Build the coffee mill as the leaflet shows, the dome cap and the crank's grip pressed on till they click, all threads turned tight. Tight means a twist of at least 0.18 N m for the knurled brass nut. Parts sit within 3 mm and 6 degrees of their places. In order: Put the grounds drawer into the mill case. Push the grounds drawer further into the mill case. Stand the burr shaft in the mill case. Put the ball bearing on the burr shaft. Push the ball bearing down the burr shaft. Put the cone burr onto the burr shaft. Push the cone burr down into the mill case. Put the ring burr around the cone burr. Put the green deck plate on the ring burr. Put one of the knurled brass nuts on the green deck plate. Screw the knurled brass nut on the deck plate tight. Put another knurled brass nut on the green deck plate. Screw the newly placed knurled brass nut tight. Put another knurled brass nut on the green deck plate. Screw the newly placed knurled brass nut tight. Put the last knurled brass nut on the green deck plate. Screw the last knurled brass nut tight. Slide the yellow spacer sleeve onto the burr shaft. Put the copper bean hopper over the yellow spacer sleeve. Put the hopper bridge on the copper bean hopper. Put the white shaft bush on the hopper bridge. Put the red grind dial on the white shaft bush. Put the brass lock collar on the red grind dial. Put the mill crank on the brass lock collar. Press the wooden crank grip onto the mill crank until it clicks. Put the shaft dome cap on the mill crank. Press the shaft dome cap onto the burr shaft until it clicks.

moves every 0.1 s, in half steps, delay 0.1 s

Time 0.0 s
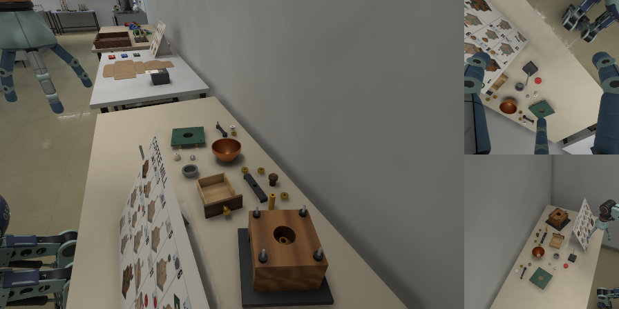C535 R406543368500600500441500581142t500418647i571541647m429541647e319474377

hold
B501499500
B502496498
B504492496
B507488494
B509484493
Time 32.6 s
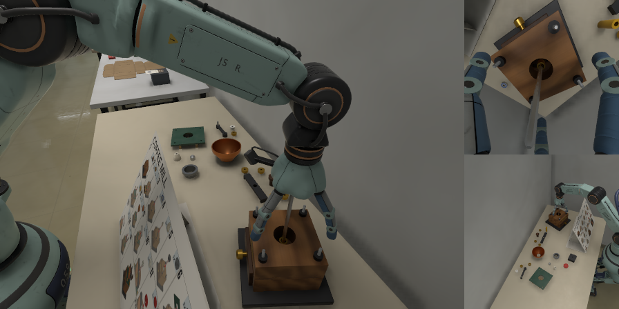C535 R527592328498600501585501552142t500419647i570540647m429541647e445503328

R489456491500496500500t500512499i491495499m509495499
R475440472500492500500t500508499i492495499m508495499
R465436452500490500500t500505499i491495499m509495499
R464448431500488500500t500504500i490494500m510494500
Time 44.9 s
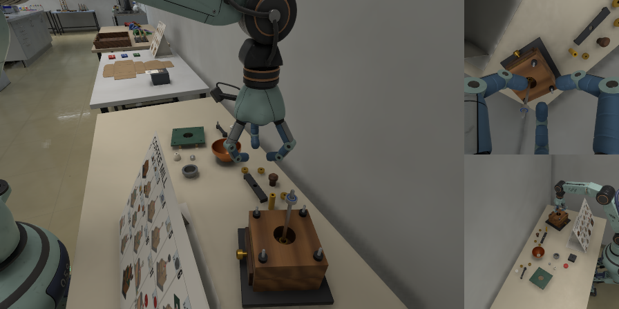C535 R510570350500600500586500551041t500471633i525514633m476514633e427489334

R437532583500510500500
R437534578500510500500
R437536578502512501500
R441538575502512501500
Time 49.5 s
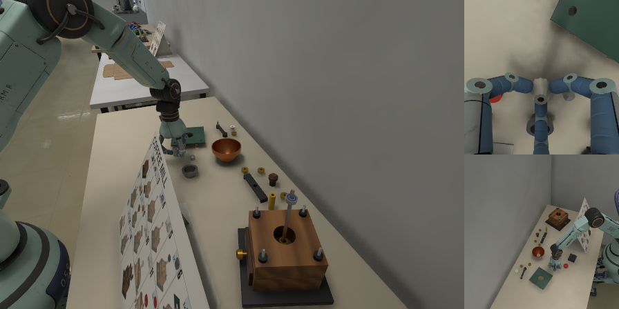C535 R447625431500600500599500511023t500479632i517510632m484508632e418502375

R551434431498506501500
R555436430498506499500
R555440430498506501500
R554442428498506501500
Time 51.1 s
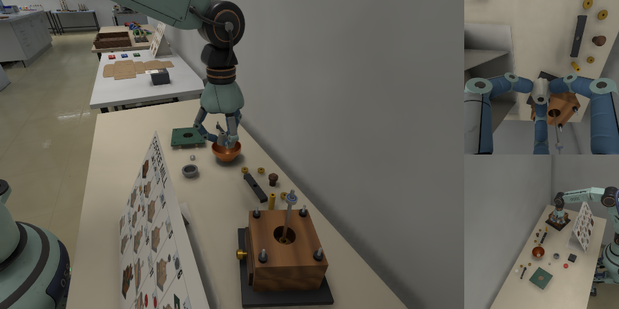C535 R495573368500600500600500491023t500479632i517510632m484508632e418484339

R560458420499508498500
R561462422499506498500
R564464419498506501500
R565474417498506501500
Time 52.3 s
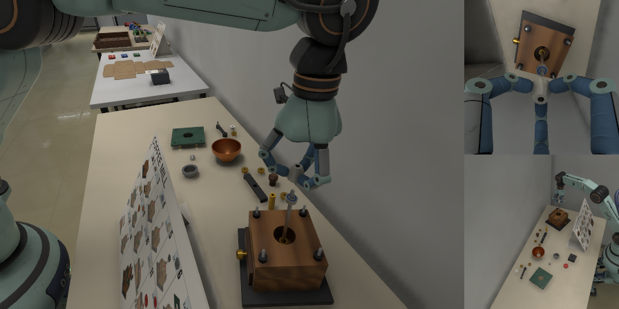C535 R527566327499600500598501480023t500479632i517509632m484509632e441499327

hold
R501512504499502498500
R501524504
R501528502
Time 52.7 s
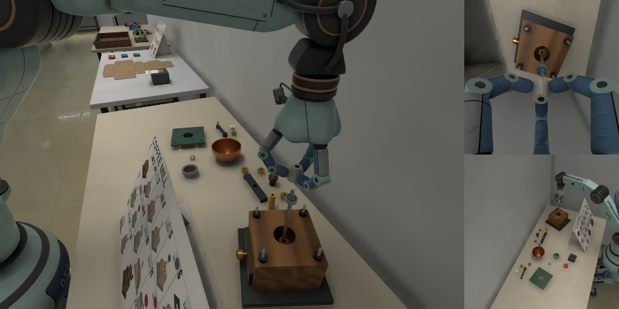C535 R527566327499600500598501480023t500479632i518509632m484509632e440498327

R501528502
R501522502
R500516500
R499512498
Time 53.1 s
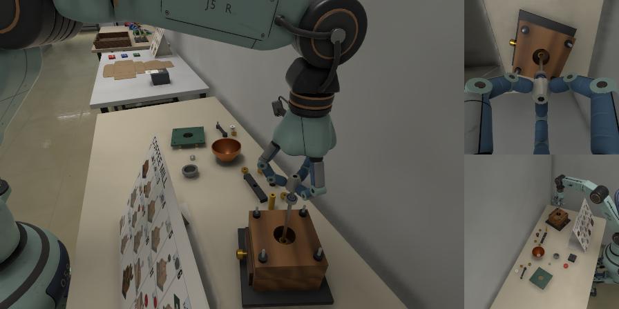C535 R527573328500600499598500479023t500479632i518509632m484509632e441499328

R500510500
R500506500
hold
hold
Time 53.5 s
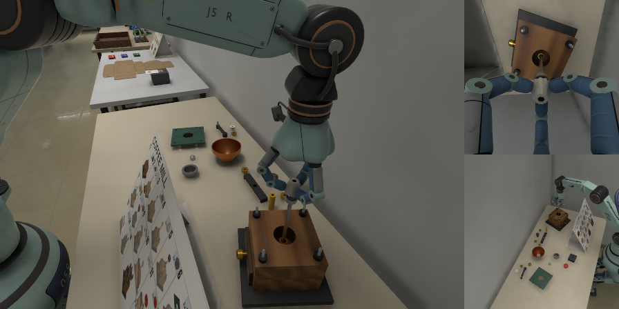C535 R527575328500600499598500479023t500479632i518509632m484509632e441499328

R500506500
R501512502498502499500
R501514502496502499500
R501510502t500503499i496497498m504498498
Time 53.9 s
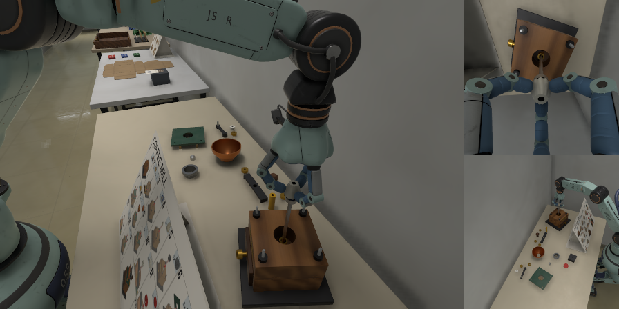C535 R527577328500600498598499478023t500479632i518509632m484509632e441499328

R500508500t500501499i499499499m501499499
Rt500499500i501501500m499501500
Rt500497500i503502500m497502500
Rt500495500i504503500m496503500
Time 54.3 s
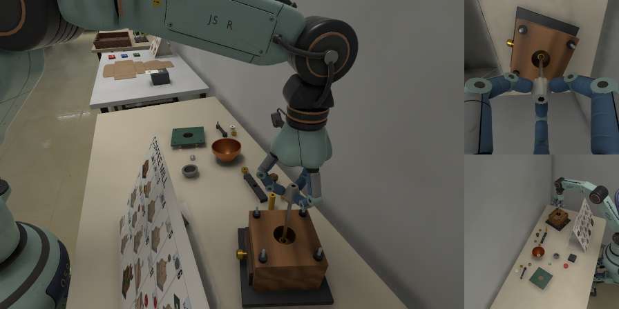C535 R527578328500600497598499478026t500478632i519510632m483509633e441499328

Rt500493500i506504500m492504500
R500502500t500496500i504503500m494503500
Rm496502500
hold
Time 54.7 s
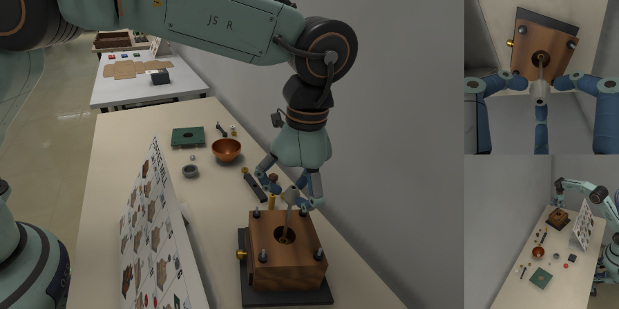C535 R527578328500600497598499478039t500472632i524513632m477513633e441499328

hold
Rt500500501i501501501m499501501
Rt500488506i511507507m489507507
Rt500460510i535521512m465521512
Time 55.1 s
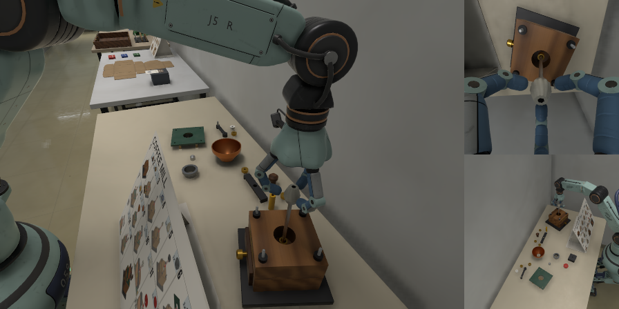C535 R527578328500600497598499478041t500471633i525514633m475514633e441499328

Rt500437501i558533502m442533502
Rt500436488i554531491m446531491
Rt500459485i538522483m462522483
Rt500481490
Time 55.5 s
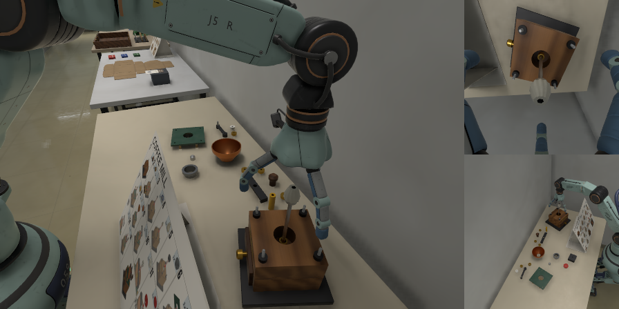C535 R527578328500600497598499478142t500402634i583548637m417548638e441499328

Rt500494496i508505494
hold
hold
hold
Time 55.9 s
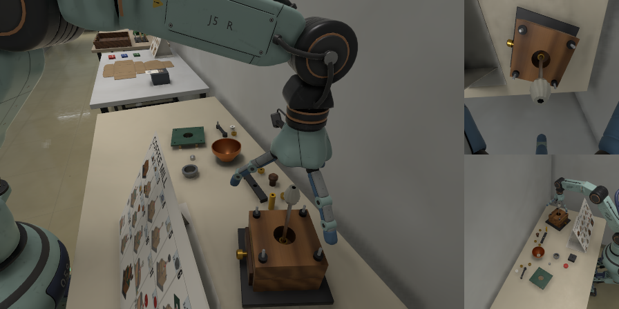C535 R527578328500600497598499478142t500391627i595555629m407554630e441499328

hold
R500498500500506500500t500511509i490494508m510494508
R500496500500514500500t500512510i488493509m511493509
R500494500500520500500t500510508m511494508
R499492498500522500500t500513509i492495506m507496505
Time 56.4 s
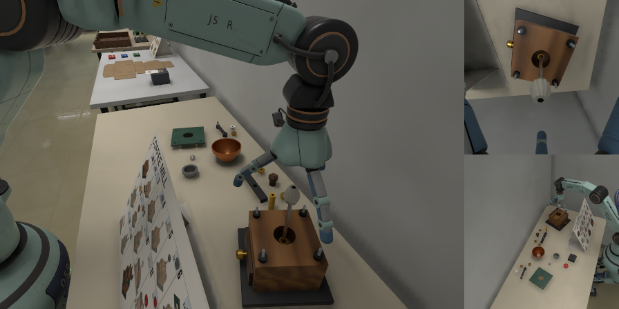C535 R527578328500600497596499474142t500399634i588551635m413550636e441499328

R499492498500522500500t500513508i489493508m513493508
R500492500501524498500t500512507i488493508
R500492500501526498500t500509505i489494507m510494506
R499492498500528500500t500507503i490495504m509495503
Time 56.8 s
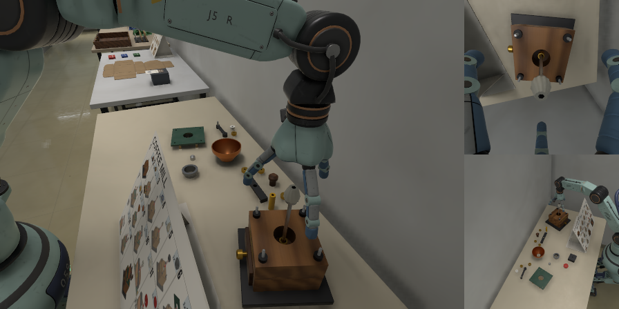C535 R527576328500600498590499457142t500414644i576544643m426543644e441499328

R499492498500530500500t500506501i491495501m511494501
R500490500500532500500t500506500i489494500m510494500
R500490500502532499500t500506500i490494500m509495500
R499490498502532499500t500510500i490494500m509494500
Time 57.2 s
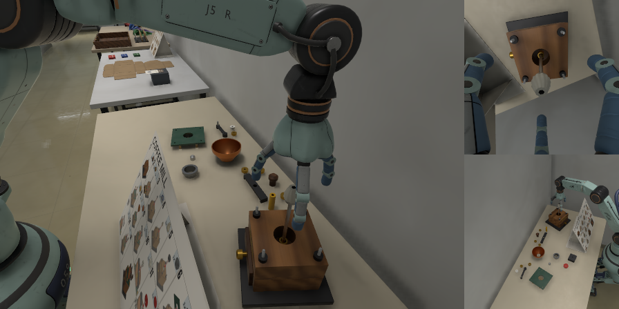C535 R527574328500600498578499438132t500423647i563537647m439536647e440499328

R501490498500532500500t500509500i490494500m510494500
R499490498500532500500t500508500i490494500m509494500
R500492500502532499500t500508500i490494500m510495500
R500490500502534499500t500508500i490494500m510494500
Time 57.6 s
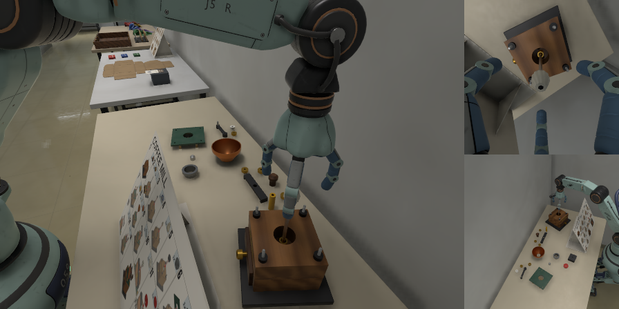C535 R527572327500600498561499421106t500434647i551530647m450529647e440499328

R499490498500532500500t500509500i490494500m510494500
R499492498500530500500t500509500i490494500m510494500
R500494500500530500500t500509500i490494500m511494500
R500496500500530500500t500509500i490494500m511494500
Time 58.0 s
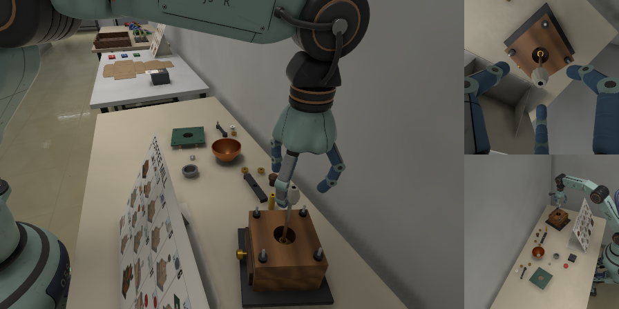C535 R527570327500600499540499408081t500445647i539523647m461522647e440498327

R500498500502528499500t500510500i489494500m511494500
R500498500502526499500t500512500i489494500m511494500
R500500500500522500500t500512500i489494500m511494500
R500500500500522500500t500512500i489494500m511493500
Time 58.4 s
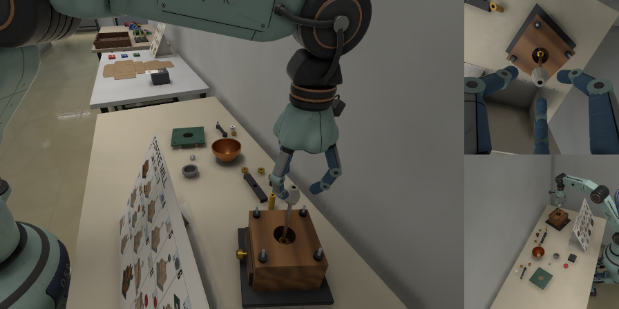C535 R527569327500600500519500402053t500457647i527515647m474515647e440498327

R500500500500520500500t500513500i489494500m512493500
R500500500500516500500t500513500i491494500m506497500
R500500500500508500500t500513499i495497499m505497499
R500502500t500513499i497498499
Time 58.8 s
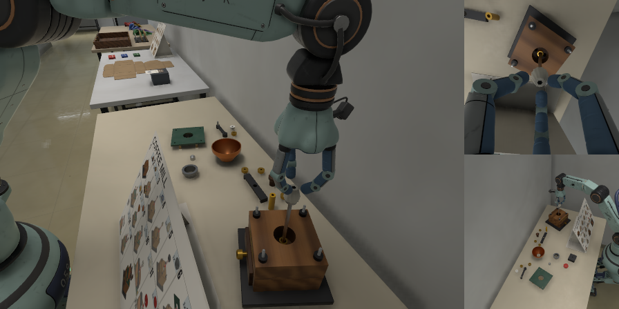C535 R527569327500600500504500400023t500474647i514509647m486508647e440498327

R500506500t500505498i493496496m508495496
R501510502t500516491i476486484m524486484
R501512502t500504499i495497498m505497498
R500518500t500518491i480489485m520489484
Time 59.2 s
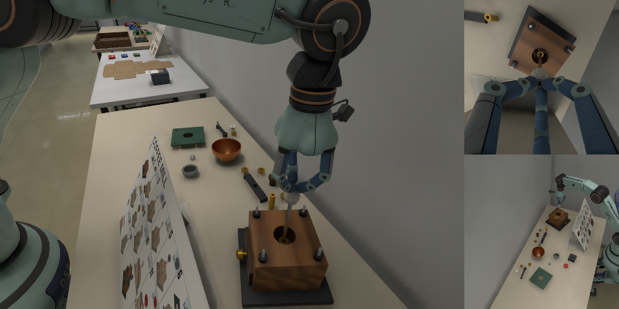C535 R527570327500600500503500400004t500485644i507504644m493503644e440498327

R500526500498500501500t500532478i466481465m534481464
R501536502494500502500t500537471i462478454m539478453
R501548504484500503500t500535472i463478456m538478455
R501556504475500501500t500534474i464479458m537479457
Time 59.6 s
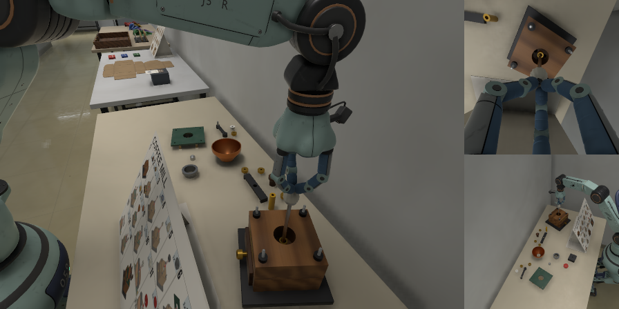C535 R527572328501600498503498400004t500486645i507504644m493504644e440498328

R500560506469500501500t500529479i468480465m535481463
R502568506463500502500t500526481i469479464m535482461
R502564508461500501500m537482459
R502564506463500500500i470478464m538481458
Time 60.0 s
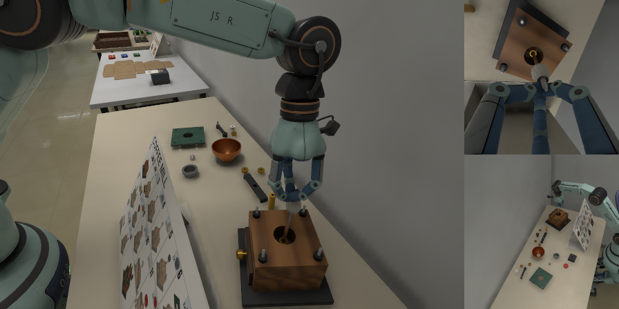C535 R526579328501597477503477403000t500496638i501505640m493501643e441500333

R504562505466500499500t500522483i470476462m538480457
R505562503471500500500m539480456
R505562503482500501500m538480456
R506562500i471475463m538481457
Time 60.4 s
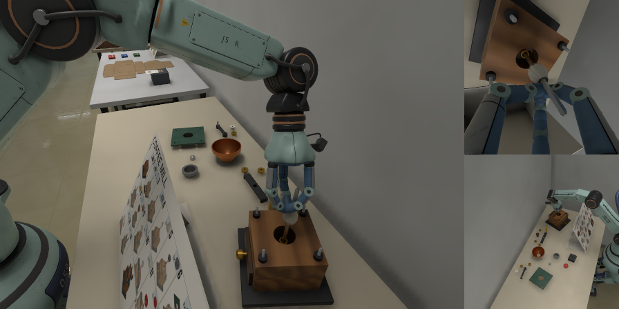C535 R526587329502589454502454411000t500497638i499508640m493502643e444505340

R506560500t500521484i472474464m537481458
R507562502t500520485i473474465m537481459
R509564502m537480460
R509560502
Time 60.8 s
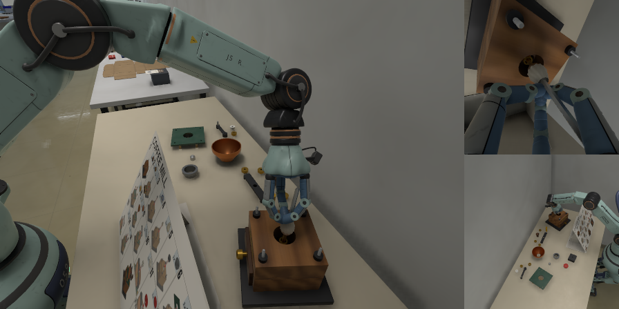C535 R525595329501587451502451413000t500498638i498510640m493502643e447508341

R511554501m537480460
R511550503i473474466
R511542503t500518486i474474467m537480461
R513536502m536480462
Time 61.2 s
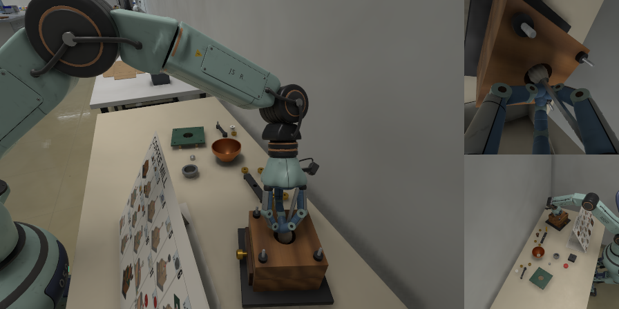C535 R525601329501587451502451413000t500499638i498510640m493503643e448511342

Rt500517488i475473468m536480463
Rt500516489i476473469
Rt500511493i480473473m537485464
Rt500506497i486474480m534491471
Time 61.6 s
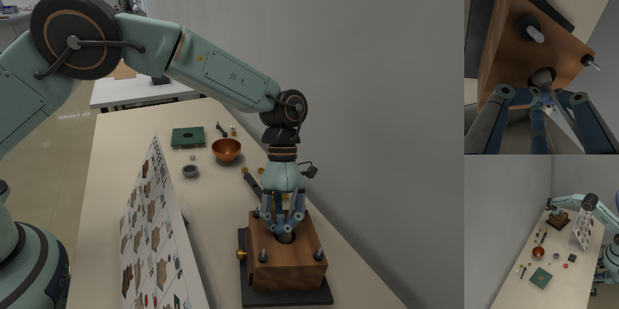C535 R524604329500587451503451413005t500506633i491512636m492494641e449512342

Rt500502500i491477486m529494478
Rt500497504i496480493m524497485
R517518501t500495505i498484496m519497489
R515506502t500491507i504487500m513501493
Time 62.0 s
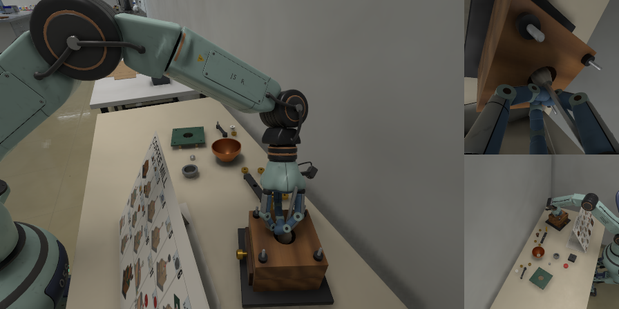C535 R524604329500587452503452413005t500506633i490512636m492494642e449512342

R515488502t500478511i517495506m498509501
R515470500t500472512i527501509m487516504
R513454502t500471511i529504509m486517505
R513454502508498498500t500476507i524506506m490511503
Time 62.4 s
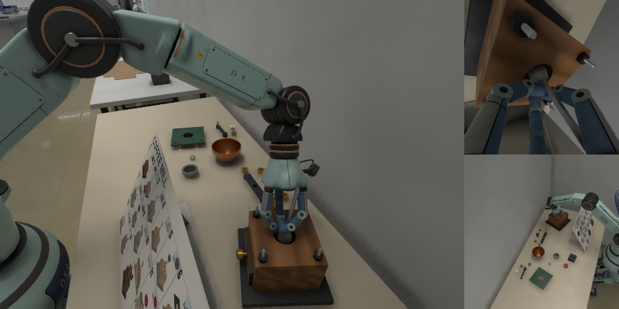C535 R525601328500588452503452413005t500493640i503510642m487499644e448510341

R503468497517500501500t500492501i511501502m496507501
R498478492527500500500t500501500i503499500m499504500
R498488492534500501500i498498500
R500492494536500502500t500502500
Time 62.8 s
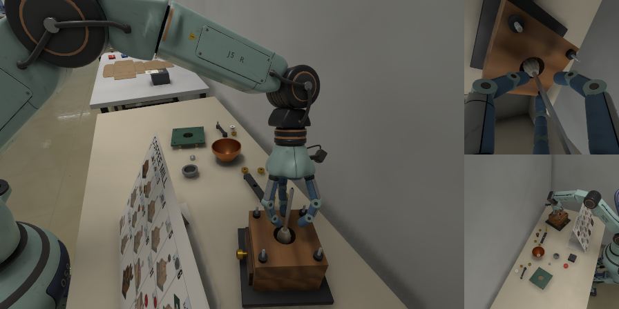C535 R526593328501593463503463407037t500473647i524514647m478512647e445506338

R501492496536500502500
R500492494534500501500
R500494494529500500500
R501496496523500500500
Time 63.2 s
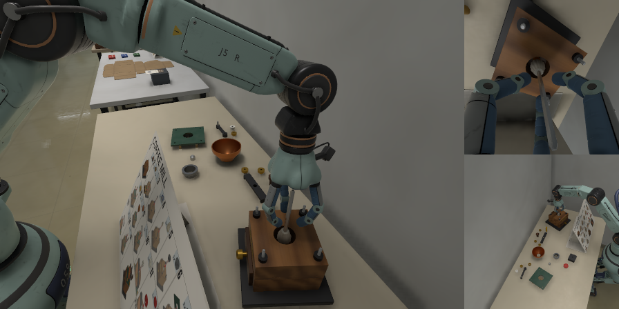C535 R526592328500599488503488401034t500475647i522513647m478512646e444503331

R501498498515500500500
hold
R500500500502500501500
hold
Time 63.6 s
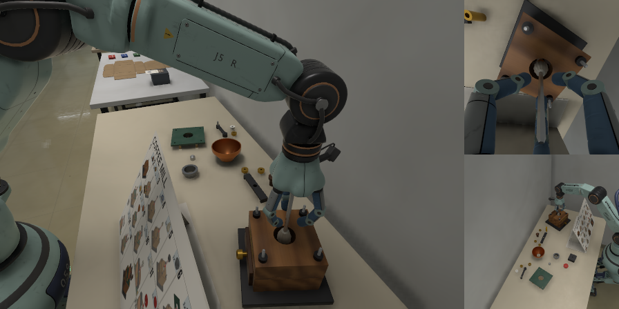C535 R527591328500600499503499400034t500475647i522513647m478512646e444502328

hold
hold
hold
R500478500t500488500i510506499m490506500
R498452501t500480500i517510499m483510500
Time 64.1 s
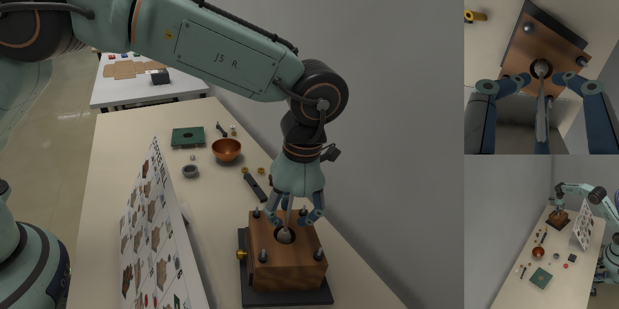C535 R527591328499600500503500400034t500475647i522513647m478512646e444502328

R496424501t500483500
R492406502
R479412514500498500500i504502500
R464424533
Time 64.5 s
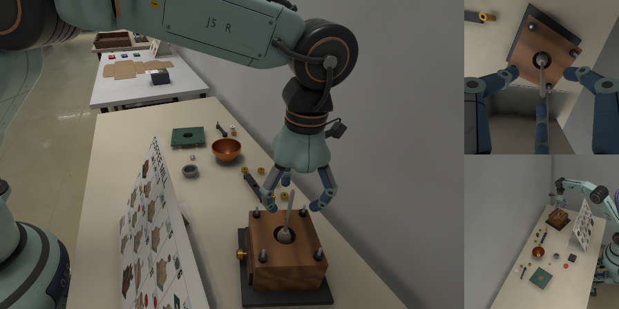C535 R526576328500600500503500400071t500456647i537522646m462522647e440499328

R446450557
R436478575501498502500
R433500584
R435514585500498500500
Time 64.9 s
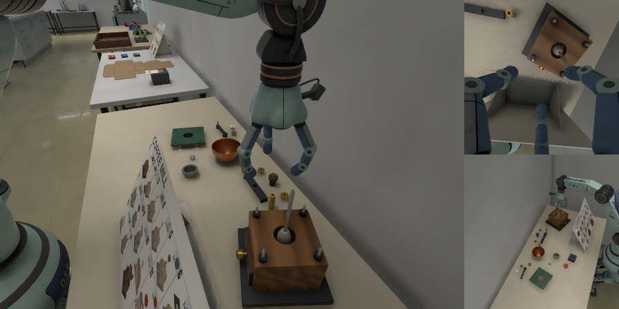C535 R515565339500600500504500400073t500455647i539522646m461522647e430490331

R437526585500498500500
R437532585501498502500
R442538581501498502500
R444542581
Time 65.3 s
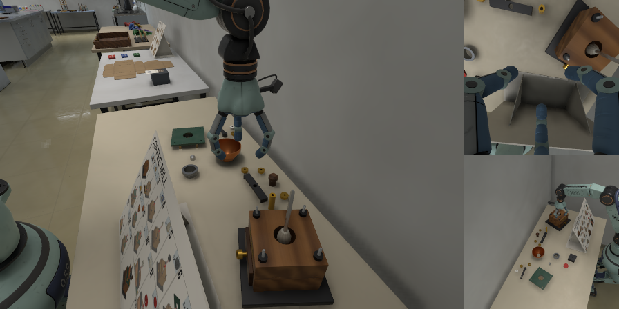C535 R501569358500600499506499400073t500455647i539522646m461522647e420485336

R442546581501498502500
R444548579502496501500
R445552576
R445554576500498500500
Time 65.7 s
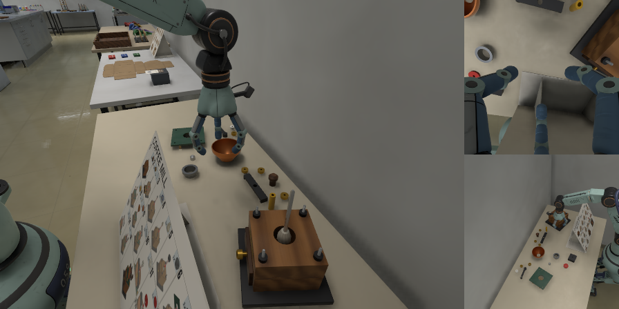C535 R489579375500600499508499400073t500455647i539522646m461522647e416484341

R446558574500498500500
R446562572
R447566569502498501500
R450566566
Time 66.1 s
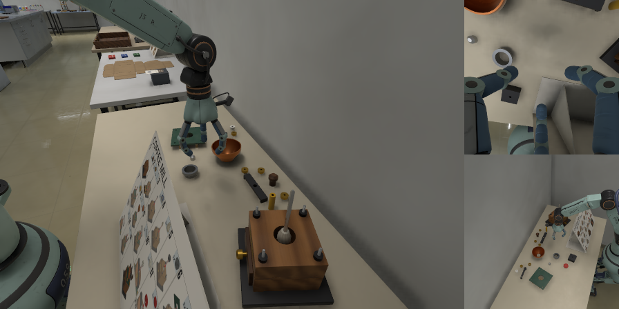C535 R477592391500600499509499400073t500455647i539522646m461522647e417485347

R451570562502498499500
R453574559
R458574550500498500500
R465568539
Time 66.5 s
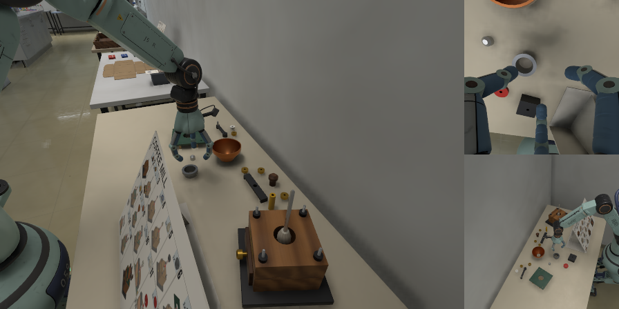C535 R466607405500600499511499401073t500455647i539522646m461522647e419490356

R478554523
R488538510
R497518503
hold
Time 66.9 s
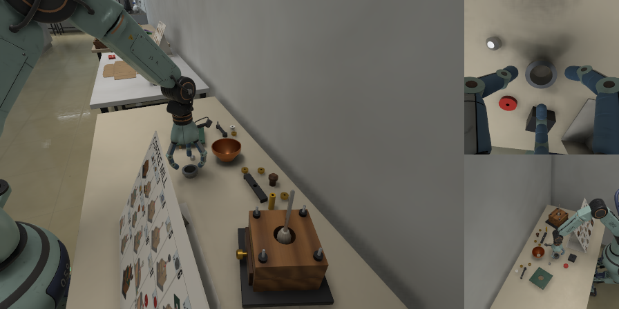C535 R461619411500600499511499401073t500455647i539522646m461522647e422496363

R500500500
hold
R500504500
R500518500
R500534500
